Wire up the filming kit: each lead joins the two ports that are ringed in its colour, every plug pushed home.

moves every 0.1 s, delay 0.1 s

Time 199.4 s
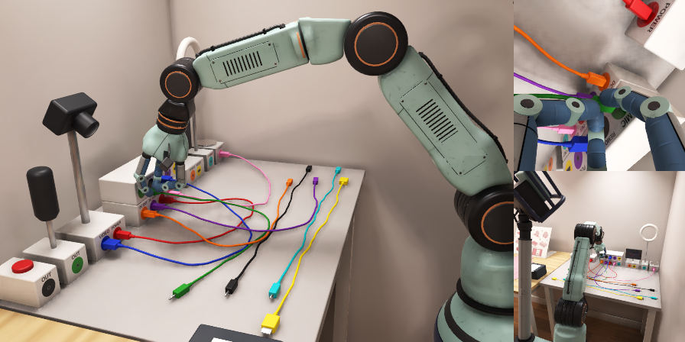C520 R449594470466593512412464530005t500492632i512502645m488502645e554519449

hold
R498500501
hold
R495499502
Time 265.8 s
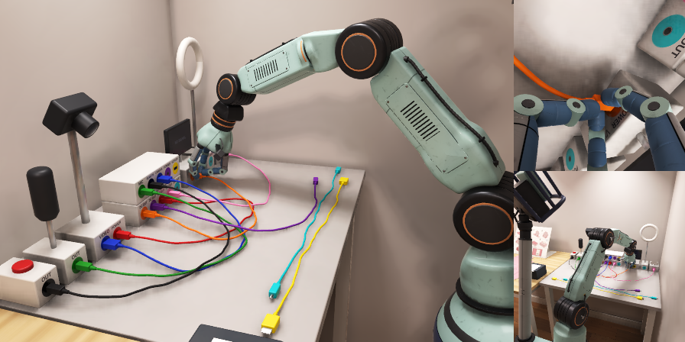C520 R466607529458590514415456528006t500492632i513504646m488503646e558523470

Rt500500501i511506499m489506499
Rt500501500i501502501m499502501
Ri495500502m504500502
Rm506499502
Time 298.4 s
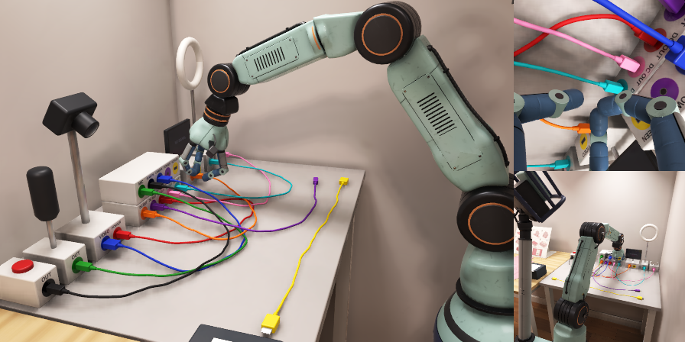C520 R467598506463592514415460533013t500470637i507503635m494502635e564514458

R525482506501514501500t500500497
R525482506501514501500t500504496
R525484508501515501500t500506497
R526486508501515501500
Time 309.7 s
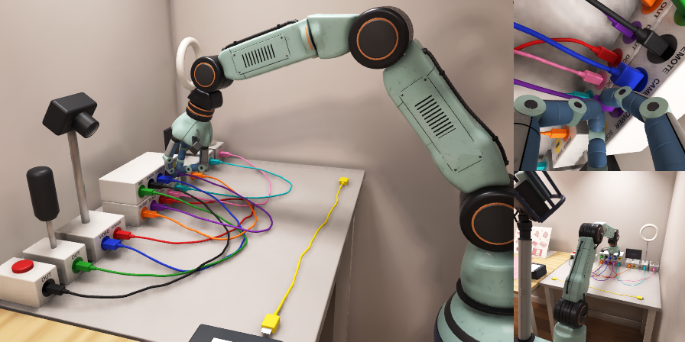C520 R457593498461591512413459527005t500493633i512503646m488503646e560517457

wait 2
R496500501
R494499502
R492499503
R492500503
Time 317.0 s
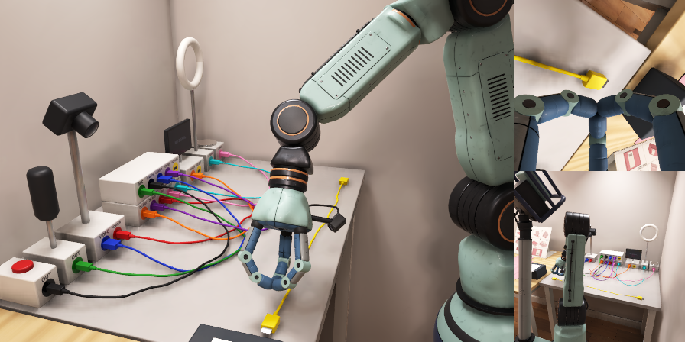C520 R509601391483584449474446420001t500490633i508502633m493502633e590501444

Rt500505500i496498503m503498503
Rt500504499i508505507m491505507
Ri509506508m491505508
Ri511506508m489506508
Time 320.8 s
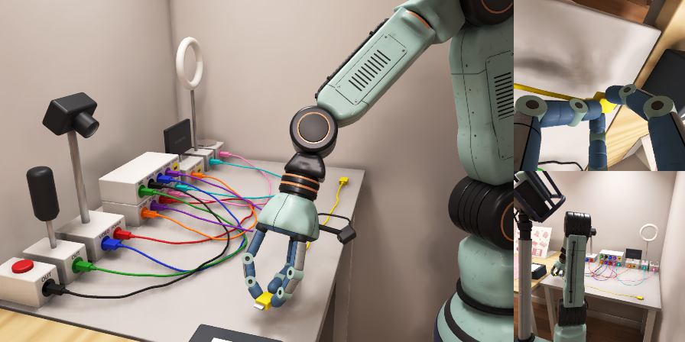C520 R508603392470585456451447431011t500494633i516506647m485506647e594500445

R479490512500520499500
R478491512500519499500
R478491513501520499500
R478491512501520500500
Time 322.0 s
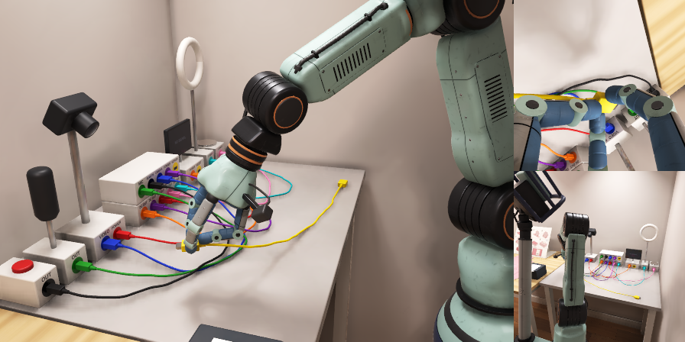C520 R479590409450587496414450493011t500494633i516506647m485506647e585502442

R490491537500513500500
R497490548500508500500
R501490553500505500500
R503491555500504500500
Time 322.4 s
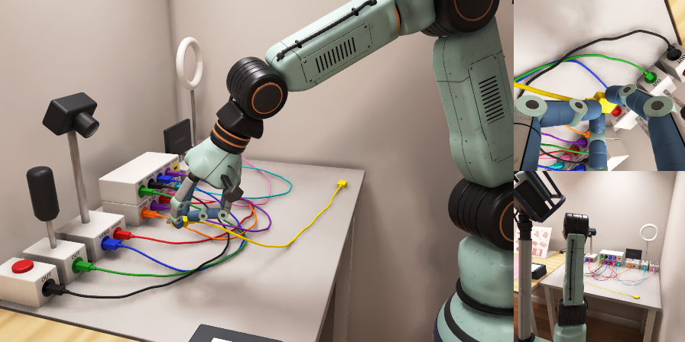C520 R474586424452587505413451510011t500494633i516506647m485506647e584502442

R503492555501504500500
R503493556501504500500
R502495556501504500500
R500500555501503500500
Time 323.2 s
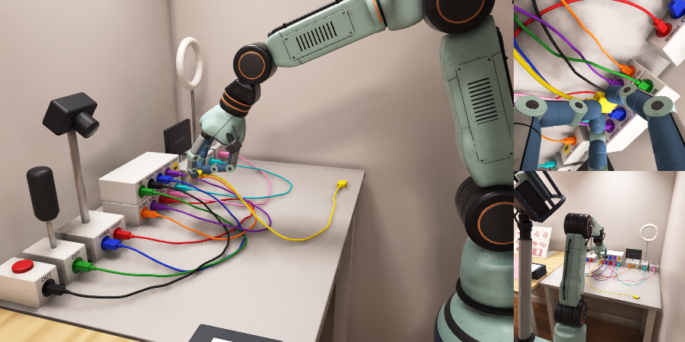C520 R474584472453588510414452519011t500494633i516506647m485506647e585503446

R496508555501504500500
R489510552501504500500
R482511547500504500500
R481509534500503500500
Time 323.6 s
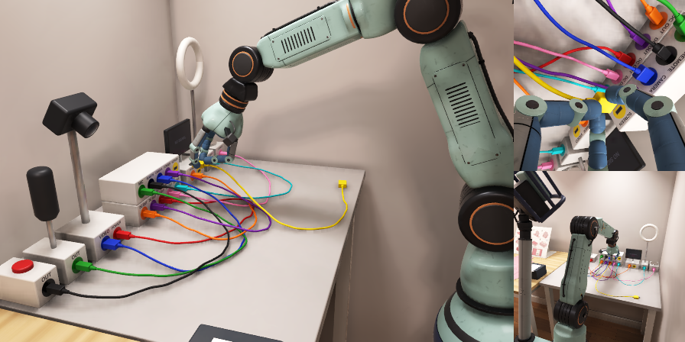C520 R472587496454588513416452524011t500494633i516506647m485506647e576507452

R484506520501502500500
R491503508
hold
hold
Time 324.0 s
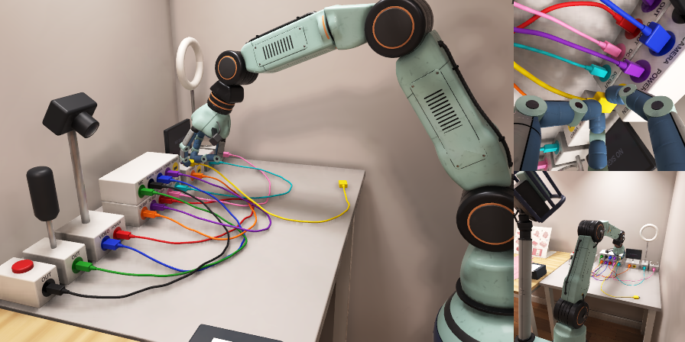C520 R465590507454588514416452526011t500494633i516506647m485506647e567512457

hold
hold
R498503499
R497506498
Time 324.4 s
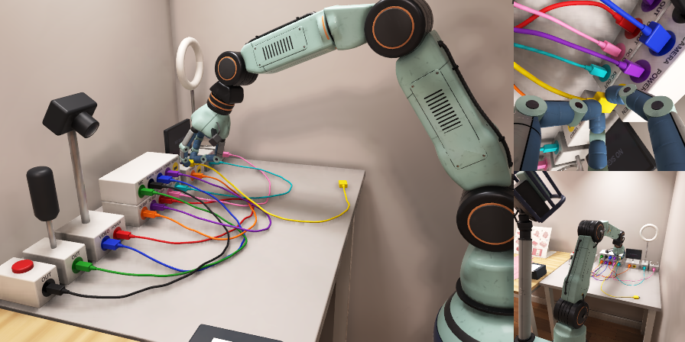C520 R465590507454588515416452526011t500494633i516506647m485506647e567512457

R496507498499500500500
R496507499
R496505500
R496503500
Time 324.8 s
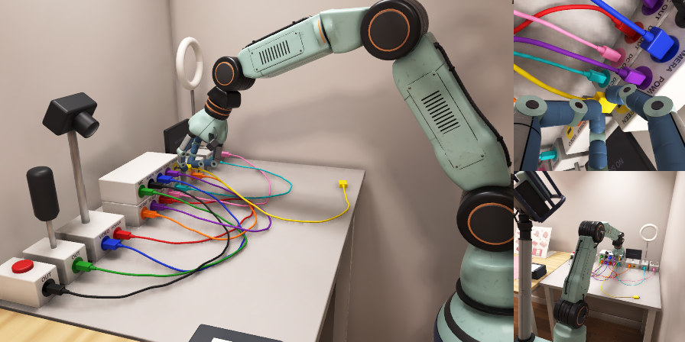C520 R463593506454588514416452527011t500494633i516506647m485506647e566513458

R495501500
R495501501
R495500502
R495499502
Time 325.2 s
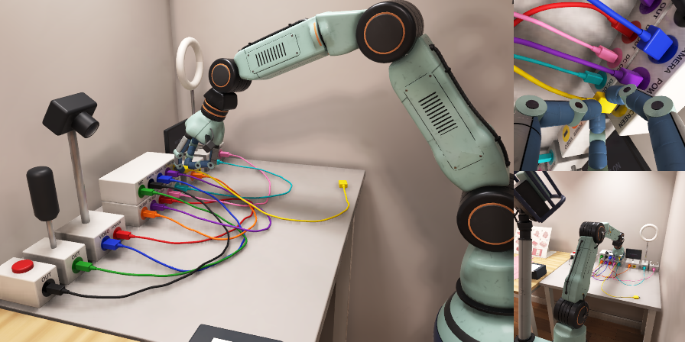C520 R461594506454588514416452527011t500494633i516506647m485506647e564514459

R495500502
R495500502
R495500501
hold
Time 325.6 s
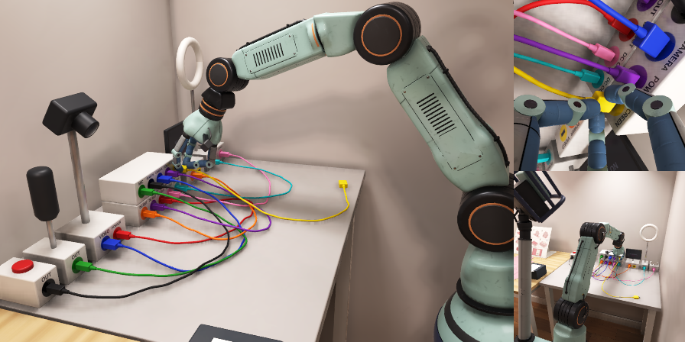C520 R460593507455588513416453527011t500492634i516505647m485505647e563515459

hold
Ri483496493m518496492
hold
hold
R495500502
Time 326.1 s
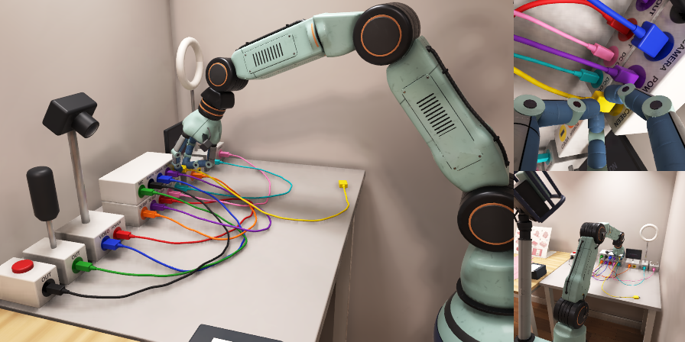C520 R460593507455588514416453527011t500492634i516505648m485505647e563515459

R493500502
R493501503
R494500502
hold
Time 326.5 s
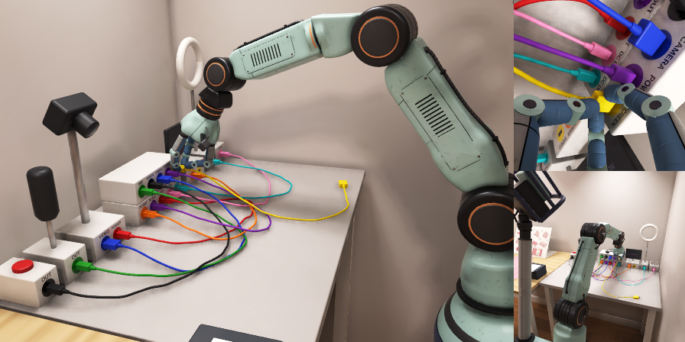C520 R459593507455588513416453527012t500491634i516504648m485504647e562516460

hold
R493500503
R492500503
R492500503
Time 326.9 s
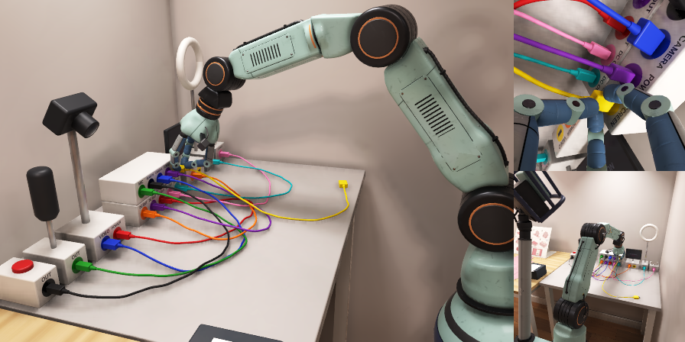C520 R459593507455588513416453527012t500490634i516503648m485503647e561516460

hold
R496501502
R499501501
R501502500
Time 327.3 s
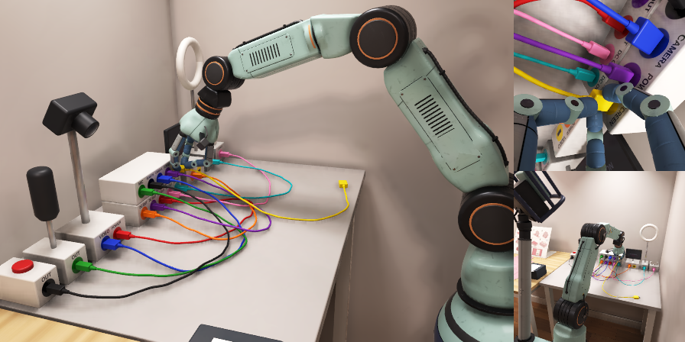C520 R459593507455588513416453527012t500490634i516503648m485503647e561517460

R503501500
R502501500
hold
hold
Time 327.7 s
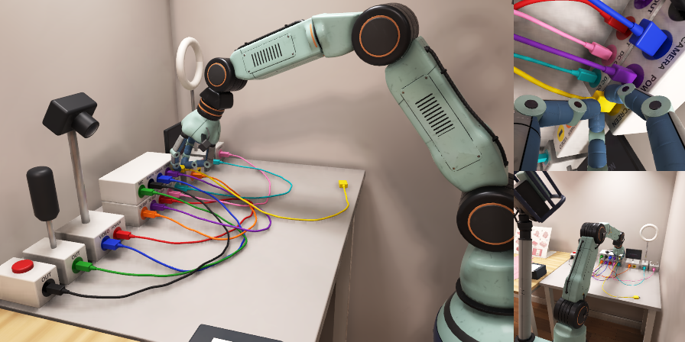C520 R459593507454588514416452527011t500493634i517505648m485505648e562516459

R501500500t500499500i506503500m492505500
Ri509505500m488506500
Ri511505500m489506499
Rt500500501i505503500m494503500
Rt500501500i498501500m502500500
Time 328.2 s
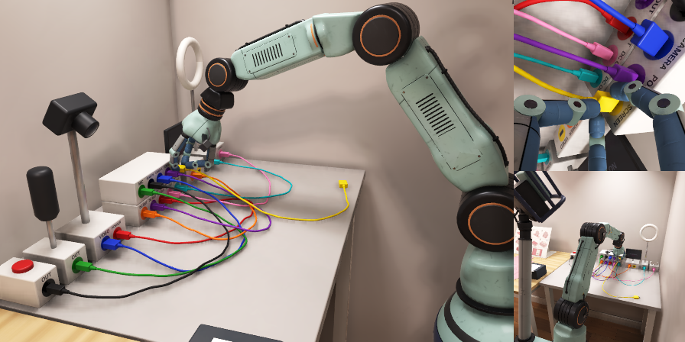C520 R460593507454588514416452527023t500492634i523509648m476510647e563515459

Ri493499500m505498501
Ri493498500
Ri497500499m503500500
Ri500501499m502501499
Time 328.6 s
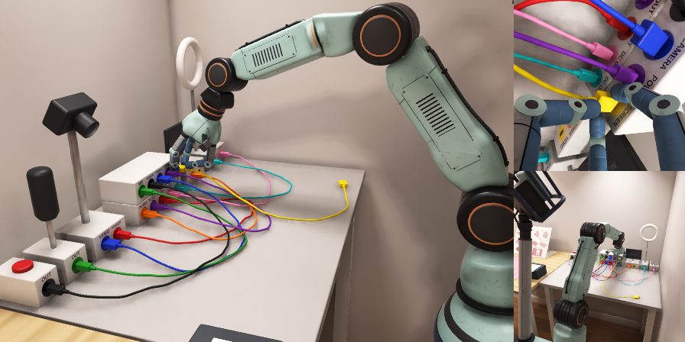C520 R460593507454588514416452527019t500493634i519509648m478510648e563515459

Ri501502498
Ri501502499
Ri501501500
R501499499m500501500
R505494498
R509487497
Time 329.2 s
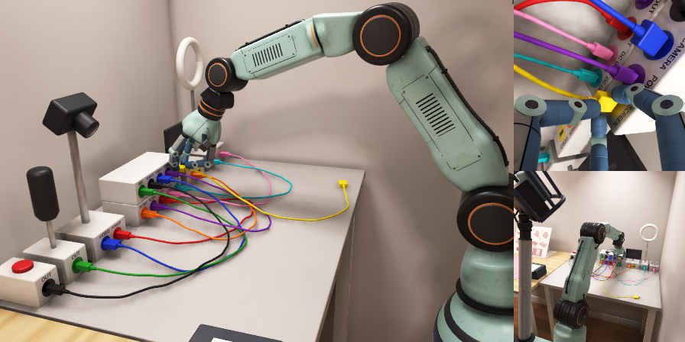C520 R460593507454588514416452527019t500493634i520511647m481511647e563515459

R512484496
R512485496
R507491498
hold
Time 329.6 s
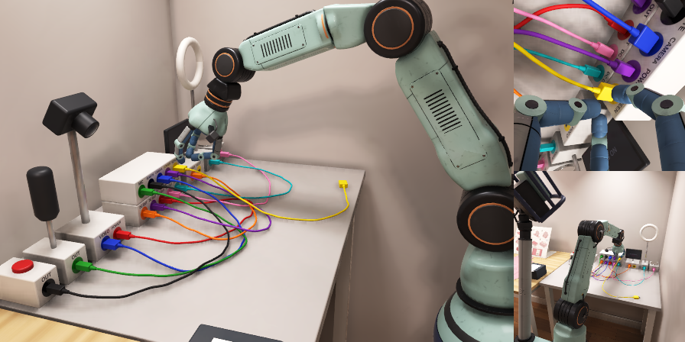C520 R464587505454588514416452527019t500493634i520511647m481511647e568512457

hold
hold
hold
R507500501500504500500t500476504i513508494m486508494
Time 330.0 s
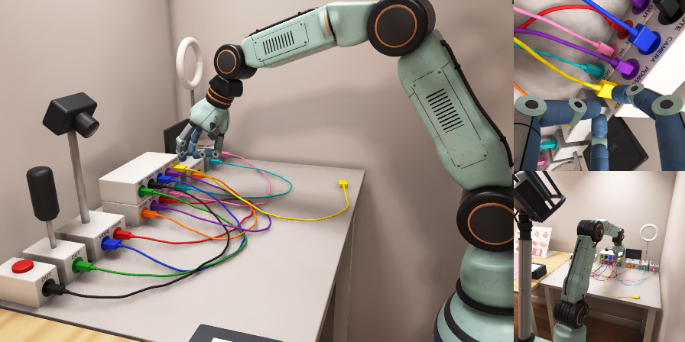C520 R465587505454588514416452527019t500493634i520511647m481511647e568511457

R516499503500508500500t500471503
R526498504500511500500t500477501i512507495
R532498505500514500500i504502495m496502495
R534498506501516501500i499500494m501500494
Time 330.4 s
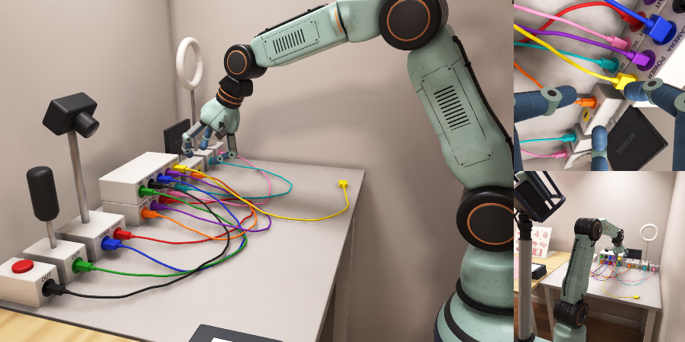C520 R473586507456588519421452537056t500466637i532518641m468518641e572509454

R534498506501517501500t500500499i497499494m503499494
R534499505501517500500i496498495m503498495
R535500505501516500500t500502498i496498497m504498497
R535500506501516500500t500503497i496497498m504497498
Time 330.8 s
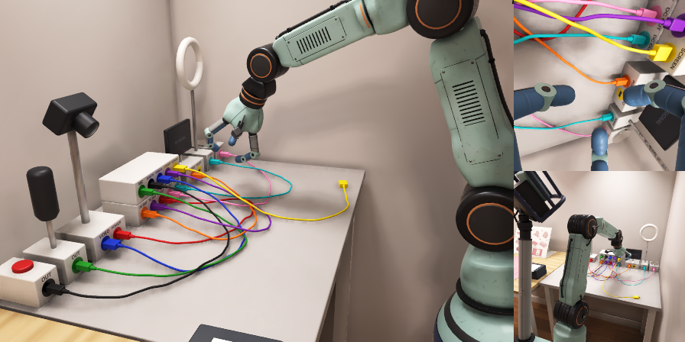C520 R488586510461587531433450555051t500466636i528517634m472517634e582504449

R534499506500516500500t500503497i496498499m504498499
R534500506500517500500t500503498i495497499m505497499
R534500506501517500500t500503500i495497500m505497500
R534501506501516499500t500503500i496497500m504497500
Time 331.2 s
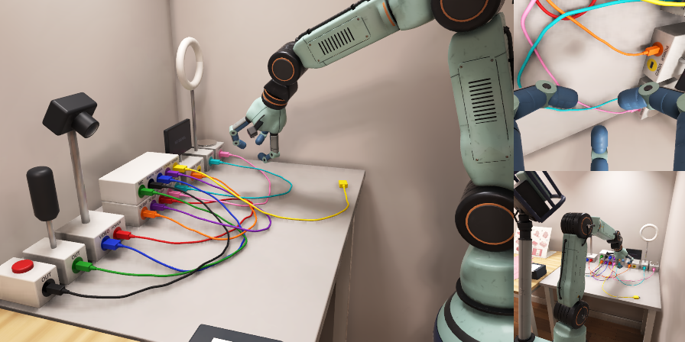C520 R503586513469586540449450569041t500469632i523514633m477514633e590501444

R534502506501516499500i496498500m504497500
R534504506501517500500t500506500i496498500m505497500
R533505506501517500500i496498500m505498500
R533506507501516500500t500505500i496497500m505498500
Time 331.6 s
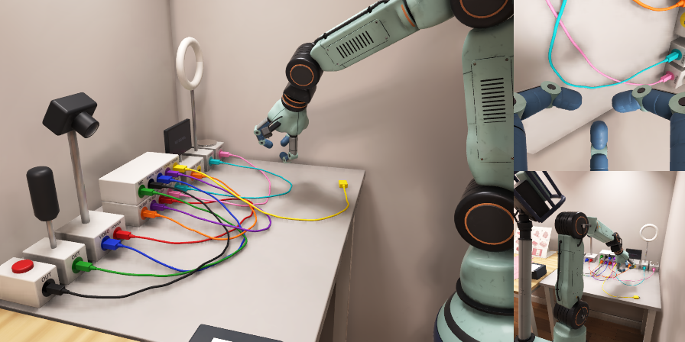C520 R518587515479586547467448579030t500474633i519511633m482510633e596499440

R533507507500516500500t500504500i496497500m505497500
R533507506500517500500t500504500i496497500m504497500
R533507506501517499500t500504500i495498500m505497500
R532508506501516499500t500505500i495498500m505497500
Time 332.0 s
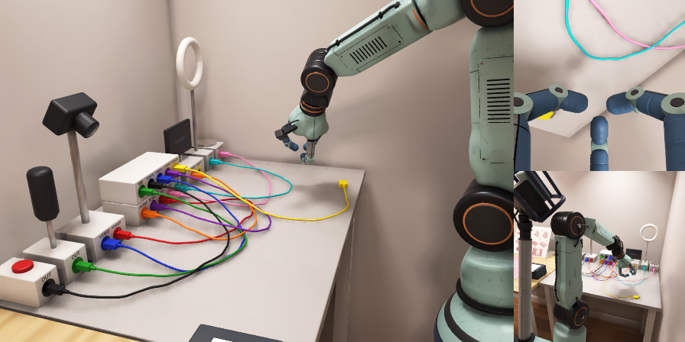C520 R533590519491585551487448584018t500480633i514508633m487507633e600499437

R532511506501516499500t500505500i495498500m505497500
R531514505501516499500t500505500i495497500m505497500
R530515505501517500500t500505500i495497500m505497500
R529516505501516500500t500505500i495497500m504498500
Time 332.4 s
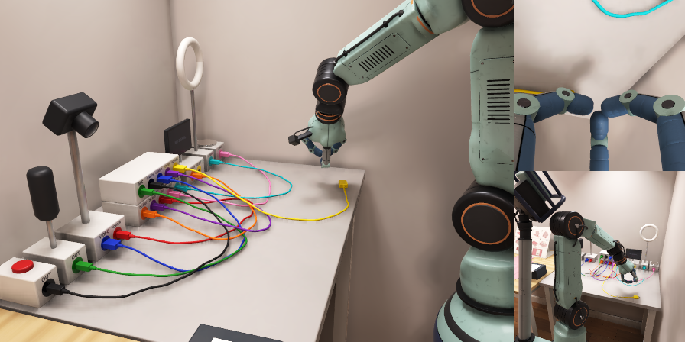C520 R547595521505585553508447584006t500486633i508505633m493504633e600499436

R528516505501515499500t500505499i496497499
R521513504501512499500t500505500i496498499m503499499
R514509502500509500500t500505500
R507504501t500505500
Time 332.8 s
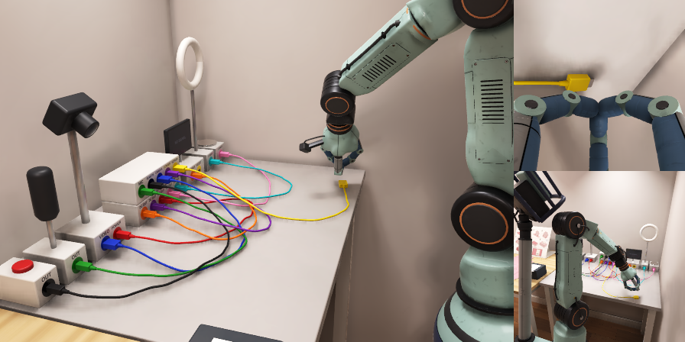C520 R558601523515584552524446581000t500491633i507503634m494503634e598499438

Rt500502498i495498497m505498497
Rt500503498i494496496m506497496
Rt500503497
Ri497498504m503499504
Ri509505508m491506508
Ri510506508m490507508
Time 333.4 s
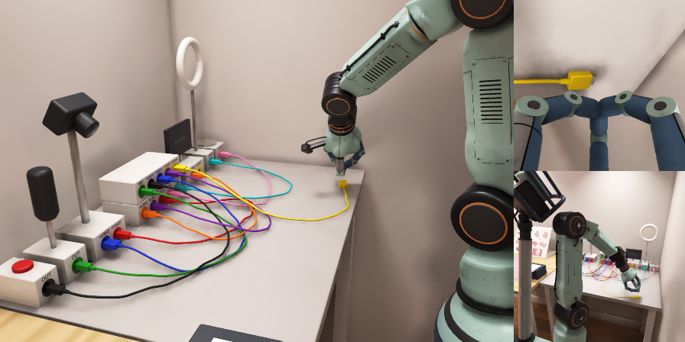C520 R559601523516584551526446580000t500492633i507504638m493503638e597499438

Ri512507507m488507507
hold
hold
Rm498501501
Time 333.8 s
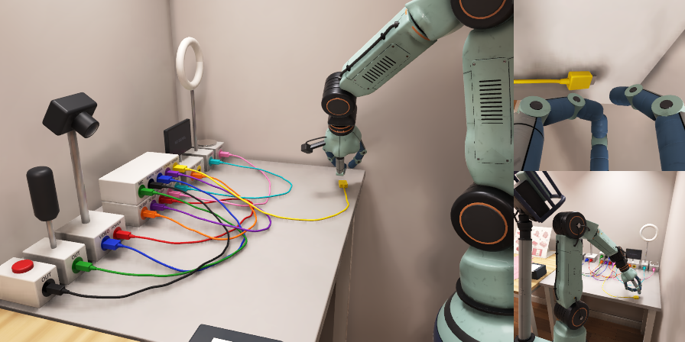C520 R559601523516584551526446580016t500495631i519511646m481511646e597499438

hold
hold
hold
hold
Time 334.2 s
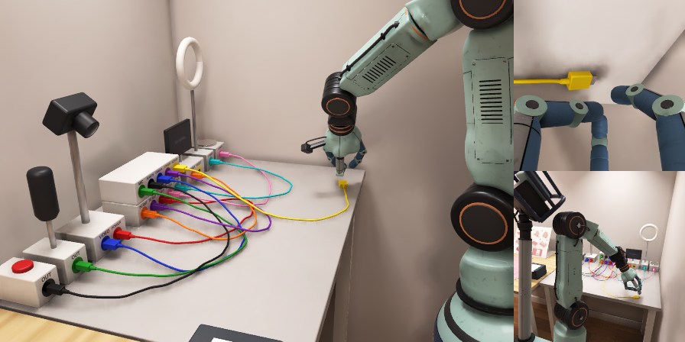C520 R559601523516584551526446580017t500495631i519511646m480511646e597499438

R500504496500497500500
R501509493500494500500
R501513490500491500500
R500516489500489500500
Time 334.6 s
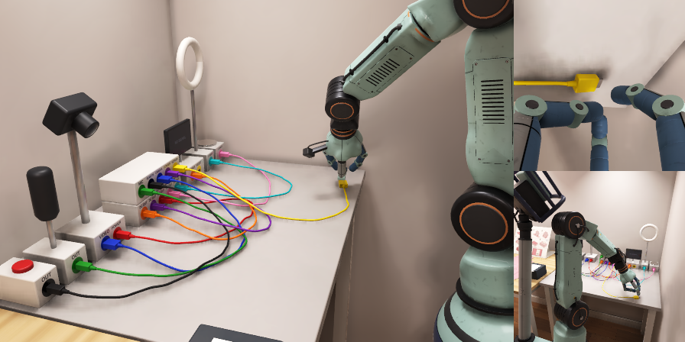C520 R559604521513584552521446582017t500495631i519511646m480511646e598499437

R500518493500492500500
R501518498500496500500
R500513502
R500506503
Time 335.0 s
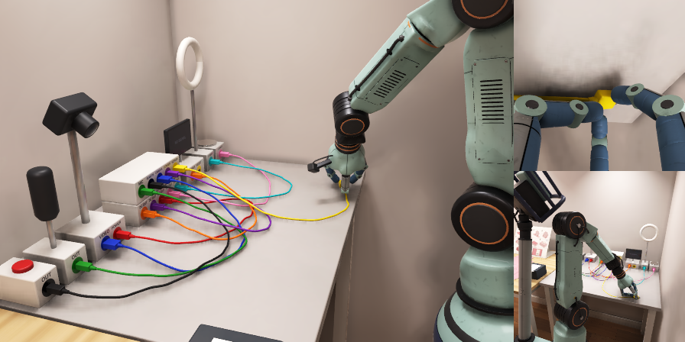C520 R559611519508584553513446583017t500495631i519511646m480511646e597499438

R500502502
hold
hold
Ri491495501m509495501
Ri486492497m515492497
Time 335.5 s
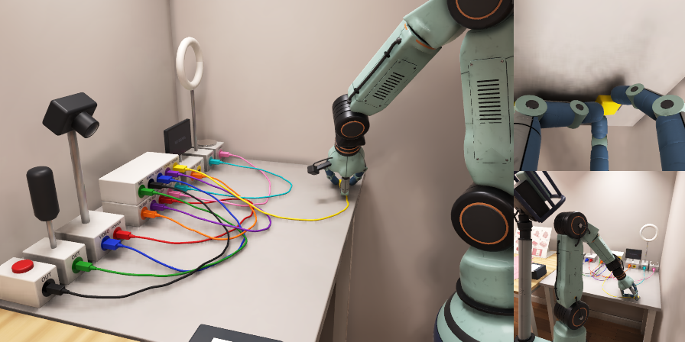C520 R559612520508584553513446583017t500496630i519511646m480511646e596499439

Ri484491495m516491495
Ri481489490m519489490
Ri482491490
Ri482492491
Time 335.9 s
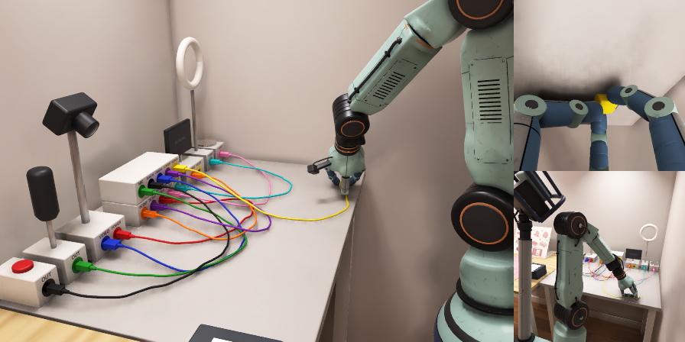C520 R559612520508584554513446583011t500495631i516508648m484508648e596499439

Rm518492491
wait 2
R500491497500499500500
R498480495500497500500
R488473498499492500500
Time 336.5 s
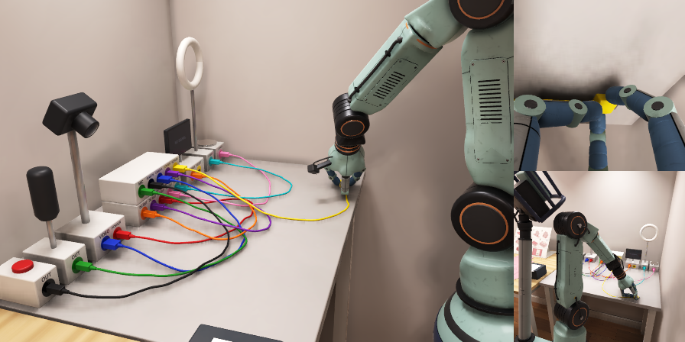C520 R559611519508584554512446583011t500494631i515507647m484506648e597499438

R477473503499487500500
R470478507499484500500
R466482508499482500500
R466485509499481500500
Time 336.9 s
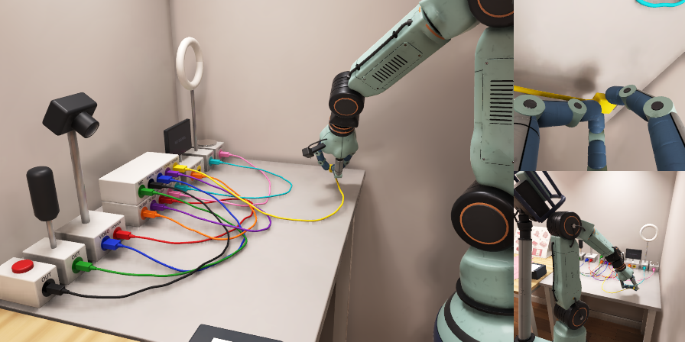C520 R550600520498585553498447584011t500493632i516507647m484505647e602499434

R465485510499480500500
R465487510499481500500
R464490510499481500500
R463494510499480500500
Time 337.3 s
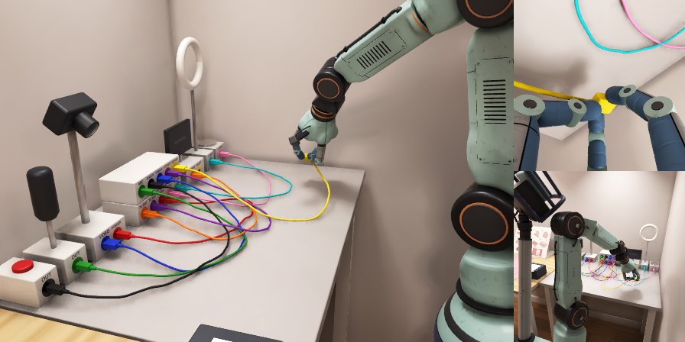C520 R535593524484585550474448581011t500493632i516507647m484505647e598499437

R462497510499480500500
R462498510500480500500
R462499510500480500500
R462500510499481500500
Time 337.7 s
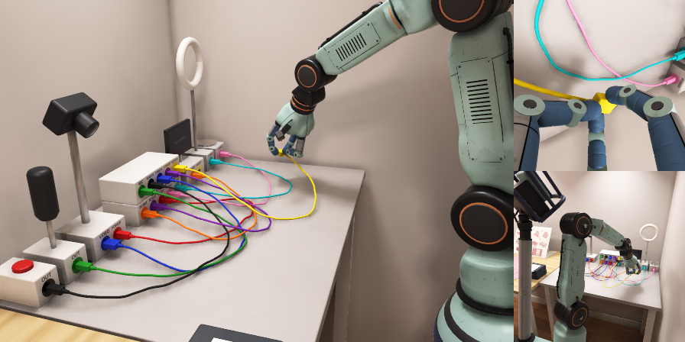C520 R518591528472586542451449571011t500493632i516507647m484505647e591501444

R463501511499481500500
R464506510499480500500
R465511510500480500500
R465515510500481500500
